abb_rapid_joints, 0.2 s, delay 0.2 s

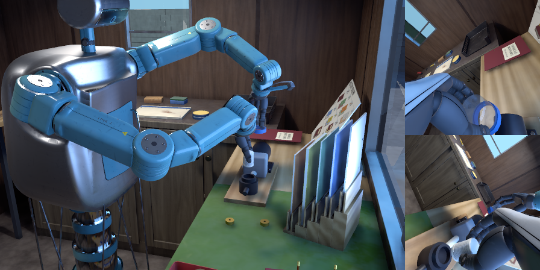R joints 71 1 -64 71 -99 63 125, 491 138 141, 22 20 -95, -30 95 13, 24, tips 15 28 124, 21 67 125, 4 67 125. L joints 122 37 -135 85 100 -99 157, 482 380 180, 0 0 -100, 51 -86 0, 46, tips 15 -16 124, 22 -79 126, 4 -77 125. Torso joints 337. Base. Camera 692 -979 602, -28 90 -33, 96 29 -2
T_ROB_R: MoveAbsJ [70.6,1.4,-63.8,71.4,-98.6,63.0,125.1], vmax, fine, tool0;
T_ROB_R: g_MoveTo 24.0;
T_ROB_R: Set_thumb [15.1,27.8,123.9];
T_ROB_R: Set_index [21.1,66.8,124.9];
T_ROB_R: Set_middle [4.1,66.7,124.7];
T_ROB_L: MoveAbsJ [122.3,36.8,-135.2,85.2,100.4,-99.3,157.2], vmax, fine, tool0;
T_ROB_L: g_MoveTo 46.5;
T_ROB_L: Set_thumb [15.5,-16.2,124.4];
T_ROB_L: Set_index [21.9,-78.8,125.7];
T_ROB_L: Set_middle [3.6,-76.6,125.0];
Set_torso [336.7];
Set_base [0.0,0.0,0.0];

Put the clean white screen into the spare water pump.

T_ROB_R: MoveAbsJ [68.4,0.2,-64.8,68.3,-99.6,60.1,122.2], vmax, fine, tool0;
T_ROB_R: g_MoveTo 9.0;
T_ROB_R: Set_thumb [17.4,50.7,115.8];
T_ROB_R: Set_index [20.3,50.5,119.9];
T_ROB_R: Set_middle [3.9,58.4,121.9];
T_ROB_L: MoveAbsJ [122.3,36.9,-135.2,85.2,100.4,-99.3,157.2], vmax, fine, tool0;
T_ROB_L: g_MoveTo 31.6;
T_ROB_L: Set_thumb [18.7,-45.4,117.3];
T_ROB_L: Set_index [20.9,-58.8,122.2];
T_ROB_L: Set_middle [3.7,-68.9,123.6];
Set_base [-0.1,-0.1,0.0];
